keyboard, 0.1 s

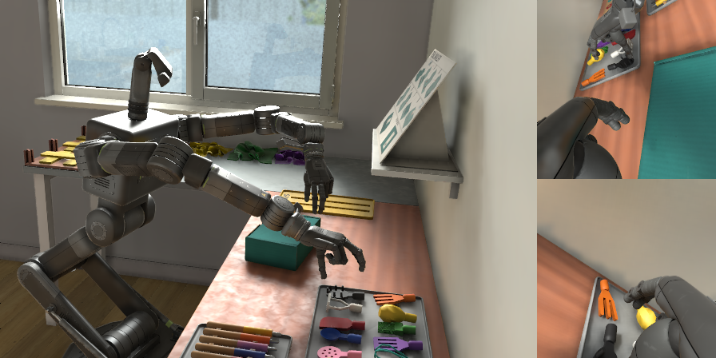R 218 658 1320, 40 91 -13, 86 -42 -28, 90, tips 15 -5 125, 23 99 125, 6 100 126, -10 40 66, -21 39 60. L 161 596 1637, -1 100 0, -25 0 97, 89, tips 15 5 124, 24 -98 125, 7 -99 125, -9 -40 66, -22 -39 59. Base. Camera 731, 1 30 95, 100 -4 0

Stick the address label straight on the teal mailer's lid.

R> d1 f1 x1
